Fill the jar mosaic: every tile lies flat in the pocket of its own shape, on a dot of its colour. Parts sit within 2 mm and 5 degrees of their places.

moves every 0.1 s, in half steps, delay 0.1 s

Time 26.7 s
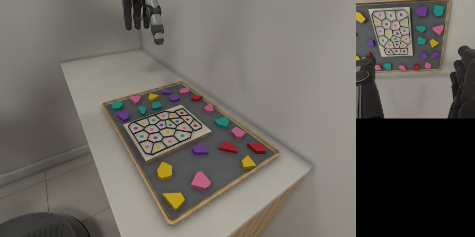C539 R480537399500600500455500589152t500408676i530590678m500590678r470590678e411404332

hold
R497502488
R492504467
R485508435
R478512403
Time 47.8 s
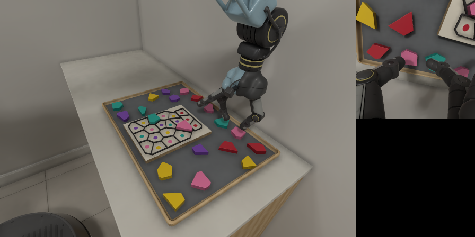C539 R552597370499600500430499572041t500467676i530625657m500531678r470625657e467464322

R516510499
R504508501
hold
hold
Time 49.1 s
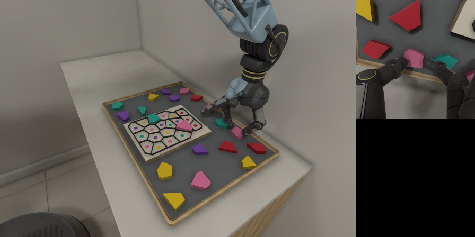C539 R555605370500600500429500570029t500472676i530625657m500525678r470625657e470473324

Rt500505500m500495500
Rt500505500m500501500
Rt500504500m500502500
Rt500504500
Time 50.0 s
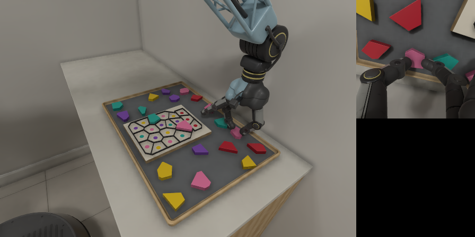C539 R555606371501600500429500570018t500480676i530623658m500521677r470622659e470473324

R498492499i500492506r500492506
R497480498500502500500i500492506r500492506
R492470497500508500500i500493505r500492505
R483462496500520500500r500492505
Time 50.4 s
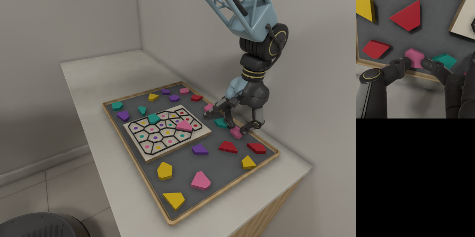C539 R555604370500600500429500570017t500480676i530611668m500520678r470613666e469472324

R470462494500532503500r500492505
R449468488500550503500r500492505
R431476483500566500500i500502499r500492505
R410482478500578500500r500493504
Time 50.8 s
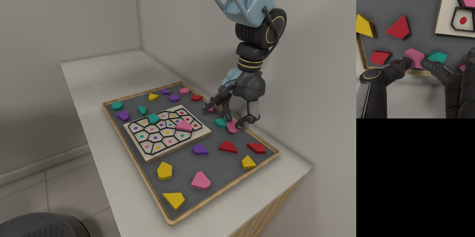C539 R548597369500600500448499585017t500480676i530606672m500520678r470604672e465461324

R398488474499584502500
R392494472500588503500
R392498472500588503500
R390500471499588502500
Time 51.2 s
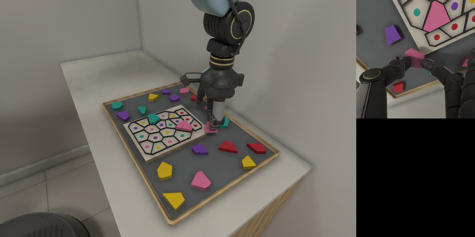C539 R528594364501600501506499600017t500480676i530608670m500520678r470597676e454442328

R394500473499586502500
R407504478500578503500
R425508481500566503500
R450512487498546503500
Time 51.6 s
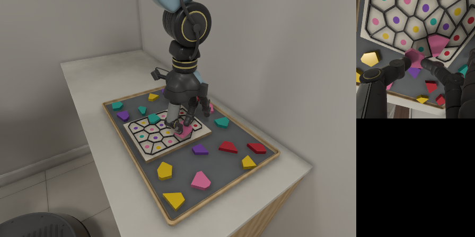C539 R506594359501600501563499577017t500480676i530608670m500520678r470597676e443430334

R470510494499526502500
R485510497499512502500
R495508497
hold
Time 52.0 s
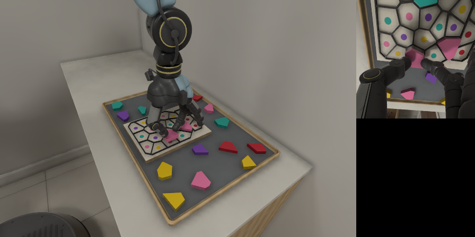C539 R498596357500600500580500560017t500480676i530608670m500520678r470597676e440429338

hold
hold
R504508501500498500500t500512496m500482493
R506518502t500510496m500485494
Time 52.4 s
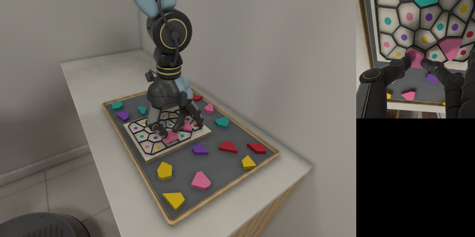C539 R498597357500600500580500560017t500480676i530608670m500520678r470597676e440429338

R503520502500498500500t500509497m500486495
R500516500t500508497m500488495
R498512499m500488496
R500510500t500507497m500489496
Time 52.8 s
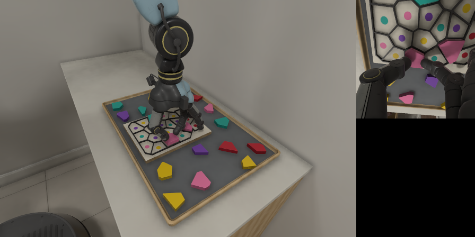C539 R499601357500600500579500561017t500479676i530608670m500520678r470597676e442432339

Rm500490496
Rt500507498
hold
Rt500506498
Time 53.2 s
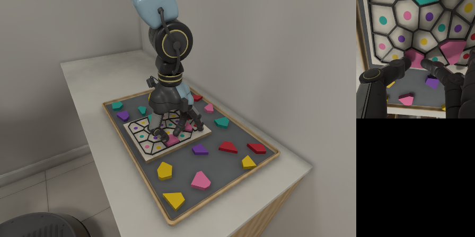C539 R499602357500600500579500561017t500479676i530608670m500520678r470597676e443433339

hold
Rm500491497
hold
Rt500502499i500504497m500495498r500507496
R500498500t500494500i500507494m500504500r500519488
R500490497500502500500t500489500i500514489m500509500r500520487
R500482493500506500500t500488501i500514489m500510501r500516489
R499478474500518500500t500492500r500513490
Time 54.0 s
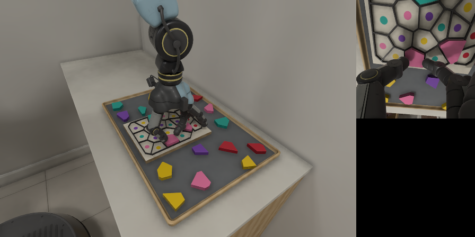C539 R499600357500600500580500560029t500473676i530618663m500526678r470615665e443432339

R496480450500534500500
R494484422502552501500t500499500r500504496
R495490403502562501500
R495500408500558500500
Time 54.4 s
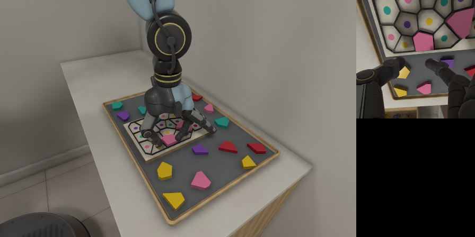C539 R498597344500600500594500534039t500468676i530624657m500530678r470624657e440428335

R495506425500550500500
R496510453500534500500
R498510469499520502500
R499510484497510500500
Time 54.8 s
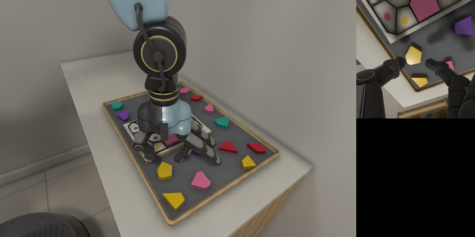C539 R497598330500600501600500503039t500468676i530624657m500530678r470624657e441427329

R500508497
R499504502500500500500
hold
hold
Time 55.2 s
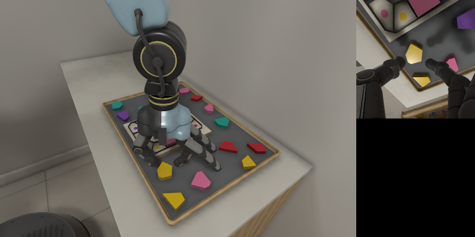C539 R497599329500600500600500499039t500468676i530624657m500530678r470624657e442428329

hold
R500512503500502500500t500502500m500498500
R500524503500506500500t500505500m500495500
R502530501t500505500m500495500
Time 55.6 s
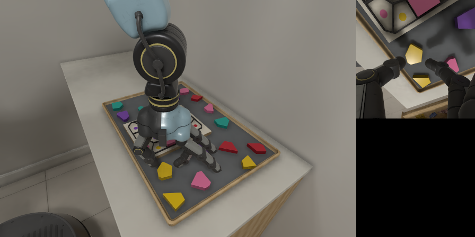C539 R497601329500600500600500498037t500469676i530624657m500529678r470624657e443428329

R502524501t500505500m500495500
R500516500t500505500m500495500
R498510499t500505500m500495500
R500504500t500505500m500495500
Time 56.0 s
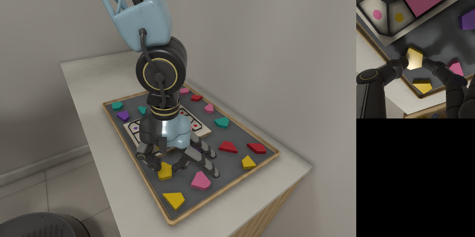C539 R497605330500600500600500497025t500474676i530624657m500523678r470624657e446432330

Rt500505500m500495500
Rt500505500m500495500
Rt500499500m500494500
Rm500494499
Rm500493499
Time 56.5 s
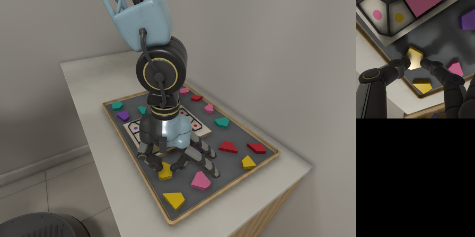C539 R497605330500600500600500497018t500477676i530624657m500518679r470624657e446432330

Rm500493499
Rm500493499
Rm500492499
R496502499
R496496499t500501500m500492499
R498484503500504500500t500501500m500496499
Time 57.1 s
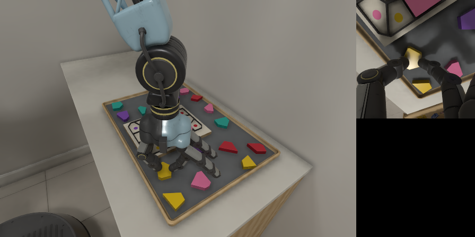C539 R497605330500600500600500497016t500475676i530624657m500514679r470624657e446432330

R498472506500508500500t500506498i500499501m500490495r500498502
R498462513500518500500t500511496i500495504m500483492r500495504
R501460523500530500500t500515495i500491507m500477489r500493506e468480538
R501468540499548502500t500515494i500492506r500492506
